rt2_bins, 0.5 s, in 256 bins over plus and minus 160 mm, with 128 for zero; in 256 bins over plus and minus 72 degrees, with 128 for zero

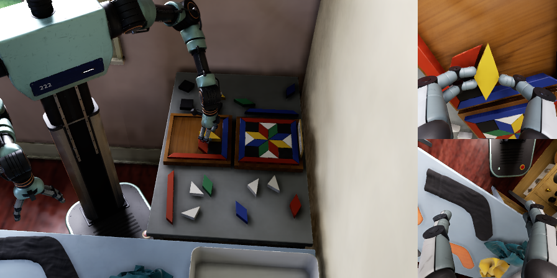R 262 -243 170, 0 0 -100, 0 100 0, 126, tips 0 -75 146, 12 74 147, -12 74 147. L 204 461 45, 0 0 -100, -52 85 0, 34, tips 0 27 129, 12 -25 131, -12 -24 130. Base. Camera 1224 -160 1402, -56 34 -75, 53 85 -1

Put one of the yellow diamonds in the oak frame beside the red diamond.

0 128 128 128 128 128 128 0 128 128 128 128 128 128 128 128 128 130 127 120 129 128 128 217 128 128 128 128 128 128 128 128 128 128 128 128
